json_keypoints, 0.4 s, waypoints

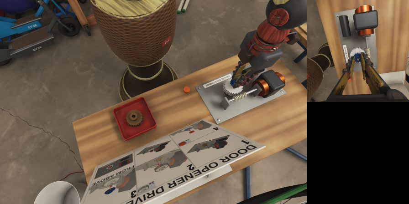R 577 -50 101, 1 0 -100, 87 -50 1, 20. Camera 601 -447 643, -31 24 -92, 73 68 -7
{"arm": {"points": [575.6, -50.6, 221.1, 559.3, -40.4, 101.0, 593.9, -60.2, 101.2]}}

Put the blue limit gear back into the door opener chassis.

{"arm": {"points": [575.1, -50.3, 211.9, 567.2, -45.0, 91.8, 584.7, -55.0, 91.9]}}
